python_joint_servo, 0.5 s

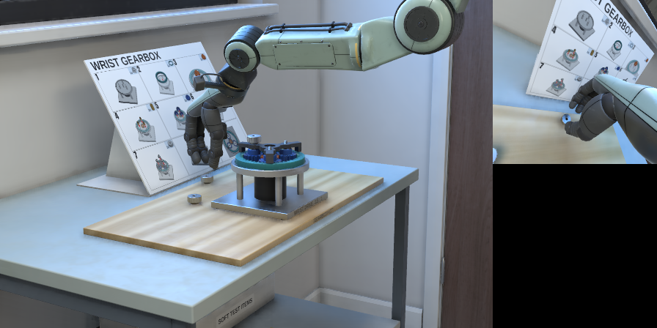R joints -13 14 73 -22 -56 39, 669 84 67, 1 0 -100, 95 -32 1, 30, tips 19 32 148, 30 81 150, 8 81 150, -13 48 80. Torso joints 820. Camera -422 1288 451, 62 -75 -24, -78 -63 -2
arm.servo_j([-0.222, 0.247, 1.273, -0.392, -0.971, 0.682])
arm.gripper.move(0.030)
arm.move_thumb(0.019, 0.032, 0.148)
arm.move_index(0.030, 0.081, 0.150)
arm.move_middle(0.008, 0.081, 0.150)
arm.move_ring(-0.013, 0.048, 0.080)
torso.move(0.820)

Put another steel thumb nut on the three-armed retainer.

arm.servo_j([-0.217, 0.247, 1.253, -0.388, -0.935, 0.656])
arm.gripper.move(0.037)
arm.move_thumb(0.019, 0.028, 0.148)
arm.move_index(0.030, 0.085, 0.150)
arm.move_middle(0.008, 0.085, 0.150)
arm.move_ring(-0.013, 0.049, 0.080)
